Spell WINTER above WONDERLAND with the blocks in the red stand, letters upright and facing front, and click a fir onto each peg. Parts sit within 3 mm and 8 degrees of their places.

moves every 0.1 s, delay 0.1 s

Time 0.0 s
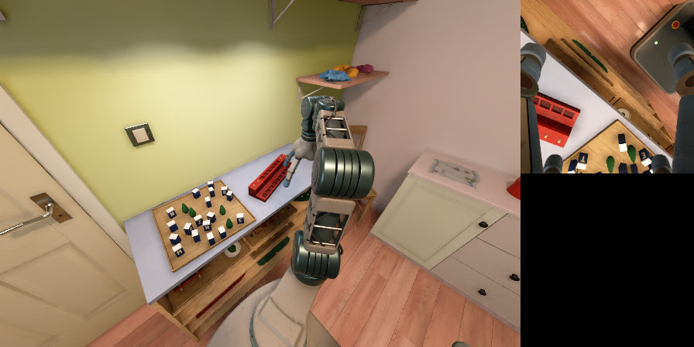C538 R543607389500600500423500436160t500407658i593500658m500593658r407500658e539551318

hold
Rt500508504i496500502m500496502r504500502
Rt500540511i480500508m500480508r520500508
Rt500574508i455500511m500455511r545500511
Rt500597489i444500508m500444508r556500508
Rt500583474i449500503m500449503r551500503
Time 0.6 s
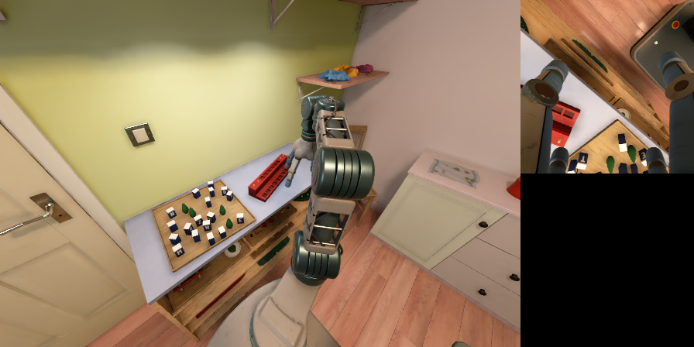C538 R543607389500600500423500436086t500461669i566500667m500566667r434500667e539551318

Rt500549477
Ri493500500m500493500r507500500
Ri500500499r500500499
Rt500500499i496500493m500486492r504500493
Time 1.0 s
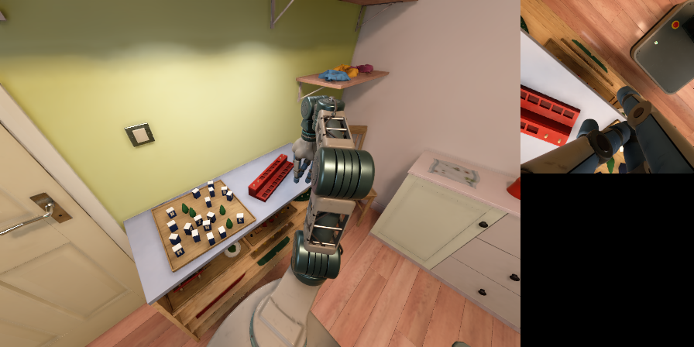C538 R543607389500600500423500436000t500521648i529500669m500535669r471500669e539551318

Rt500490505i486500477m500482476r514500477
Rt500480510i491500462m500487460r509500462
Rt500483508i497500466m500492463r503500466
Ri503500476m500490471r497500476
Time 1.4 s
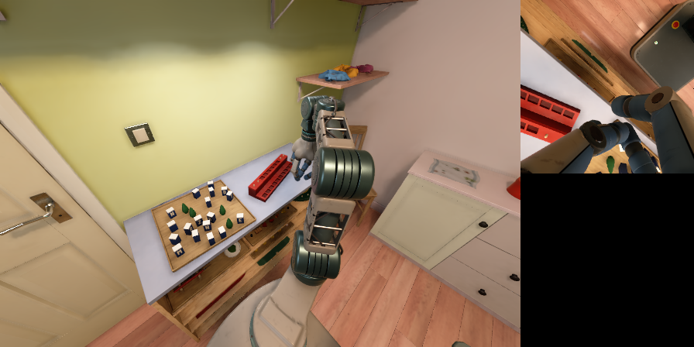C538 R543607389500600500423500436000t500511653i517500643m500526648r483500643e539551318

Rt500498500m500499485
Rt500495501i502500494r498500494
Rt500494502i499500499m500500498
Rt500490501i494500502m500495502
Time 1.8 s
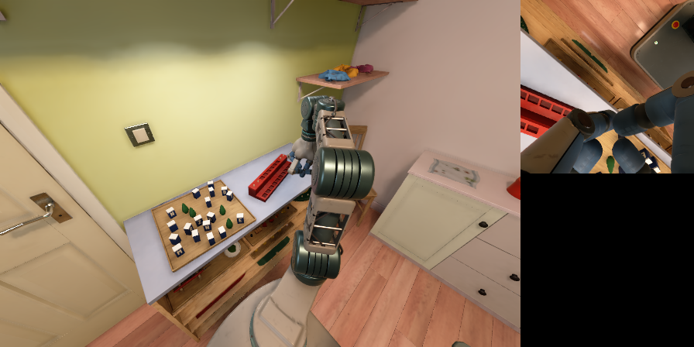C538 R543607389500600500423500436000t500503656i520500626m500521626r480500626e539551318

Rt500491501i494500502
Rt500491500i494500502m500494502
Rt500491499i494500502m500494502
Rt500491499i494500500m500494502
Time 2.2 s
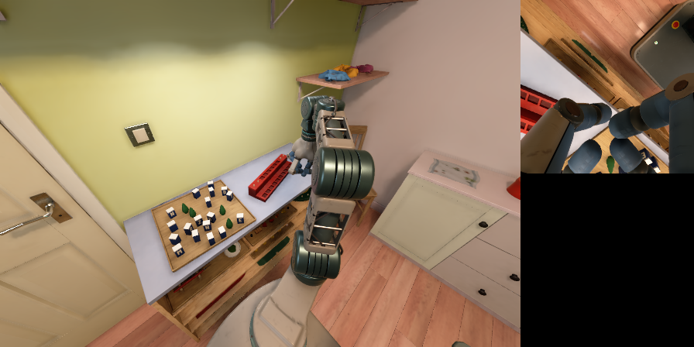C538 R543607389500600500423500436005t500491657i514500628m500515628r479500624e539551318

Rt500489499i493500499m500494501
Rt500487501i492500497m500494501
Ri492500496m500494501
Ri492500494m500494501
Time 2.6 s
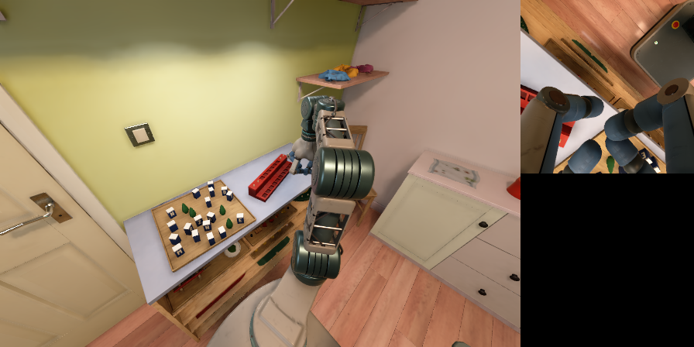C538 R543607389500600500423500436015t500477657i509500630m500511631r479500624e539551318

Ri491500493m500494501
Rm500494501
Rm500495501
Rm500496502
R500499500i490500490m500496502
R500494500m500497502e500494500
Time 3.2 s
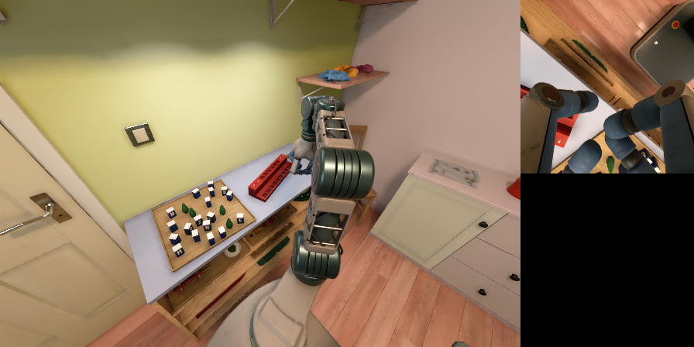C538 R543607389500600500423500436017t500474657i509500632m500510637r479500624e539551318

R500486500m500498503e500486500
R500478500m500498503e500480500
R500475500m500498503e499478500
R500475500i492500493m500500503e499478500
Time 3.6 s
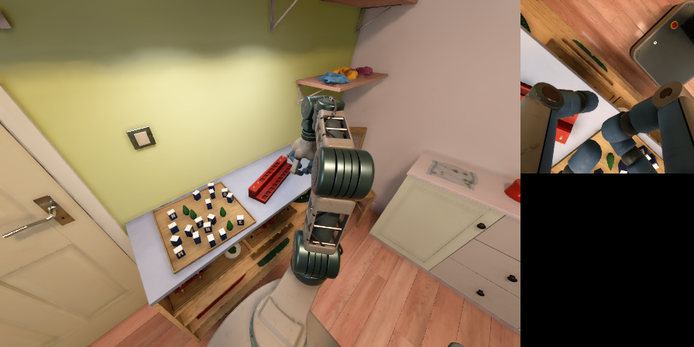C538 R543607389500600500423500436018t500474657i501500625m500510642r479500624e538550318

R500479500i493500494m500502504e500478500
R500486500i493500494m500503504e502483501
R500494500i493500494m500503504
Ri493500494m500504504
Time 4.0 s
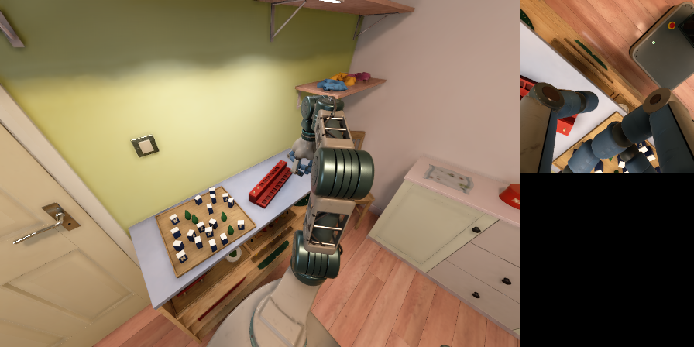C538 R543607389500600500423500436019t500474657i495500619m500512646r479500625e539551318

Ri493500493m500504504
Ri493500493m500504504
Ri493500492m500504504
Ri494500491m500504504
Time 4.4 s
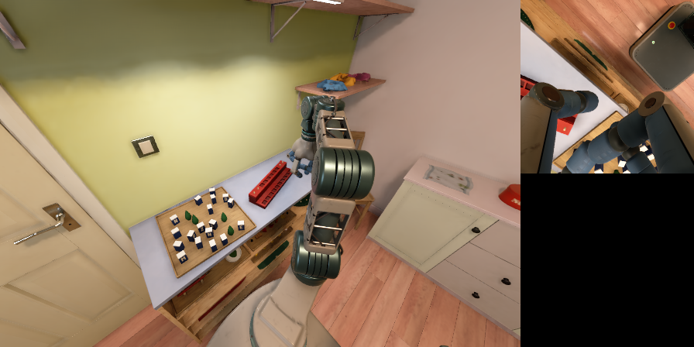C538 R543607389500600500423500436024t500474657i491500618m500517651r476500626e539551318

Ri494500491m500504504 B499500496
Ri494500491m500504503 B497500489
Ri494500493m500504503 B495500478
Ri494500494 B493500468
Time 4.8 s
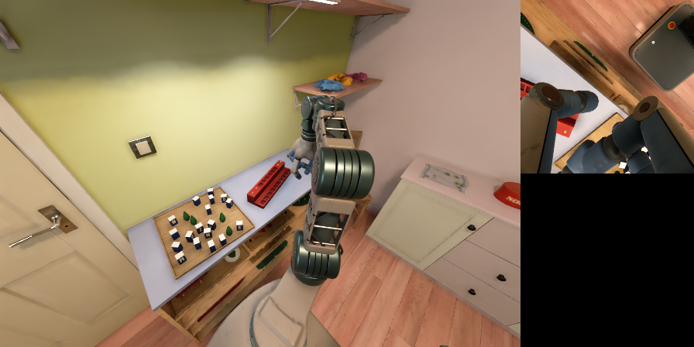C538 R543607389500600500423500436029t500474657i484500608m500522656r478500626e539551318

Ri495500494 B491500460
R501500499i495500493 B489501452
Ri496500493 B487501445
Ri497500495 B486501439
